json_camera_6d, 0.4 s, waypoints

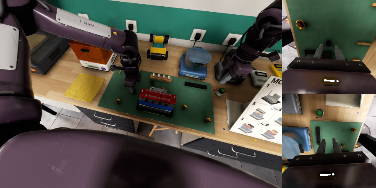R 373 -71 522, 0 51 86, -12 85 -51, 24. L -45 -38 646, 0 51 86, 25 -83 50, 38. Base. Camera 1359, 0 -51 -86
{"right": {"position": [0.373, -0.071, 0.522], "rotation": [0.993, 0.102, -0.064, -0.120, 0.853, -0.509], "gripper": 0.024}, "left": {"position": [-0.045, -0.038, 0.646], "rotation": [-0.969, -0.209, 0.128, 0.245, -0.833, 0.495], "gripper": 0.038}, "base": [0.000, 0.000, 0.000]}

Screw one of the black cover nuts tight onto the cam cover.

{"right": {"position": [0.373, -0.071, 0.522], "rotation": [0.993, 0.101, -0.065, -0.120, 0.853, -0.508], "gripper": 0.024}, "left": {"position": [-0.044, -0.016, 0.678], "rotation": [-0.970, -0.209, 0.128, 0.245, -0.833, 0.496], "gripper": 0.038}, "base": [0.000, 0.000, 0.000]}
